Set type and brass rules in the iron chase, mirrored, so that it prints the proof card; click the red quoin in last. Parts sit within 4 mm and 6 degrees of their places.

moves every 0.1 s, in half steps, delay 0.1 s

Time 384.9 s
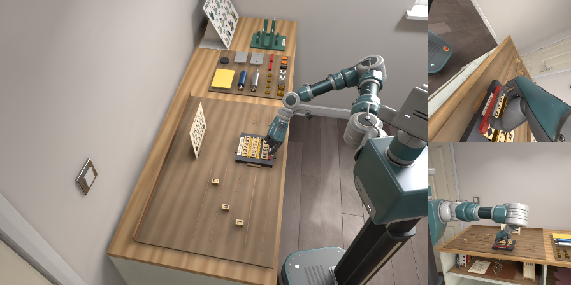C548 R555776489465593508480501402036t515513624i515584625m506544564r490542557l478541552e647696513

R494500500503500520500
R500502500497502518500
R502504500494500510500
R502504504494500504500
R500502506496500500500
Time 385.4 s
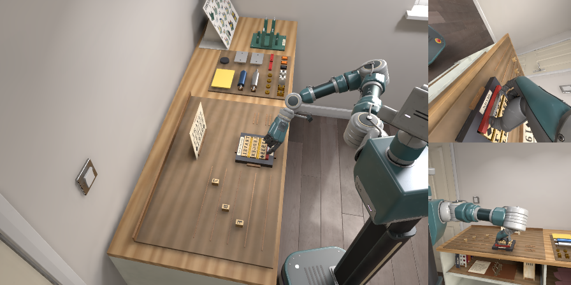C548 R554777490455589506480497402036t514513625i516584626m506544564r490542557l478541552e651700510

R498504502500500496500
R498508498502500490500
R496512496505500486500
R496512496505500484500
R496510496503498488500
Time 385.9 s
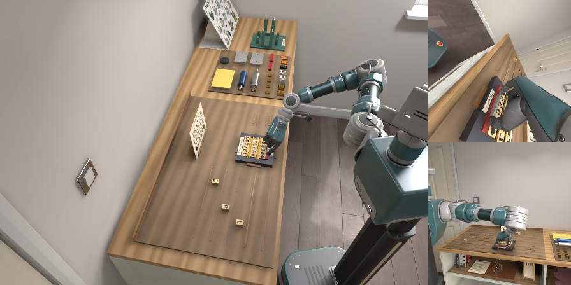C548 R554778491461592507480499402036t514513625i516584626m506544564r490542557l478541552e647697513

R496510498500498492500
Rt502507500
hold
Rt503507500i500493500
hold
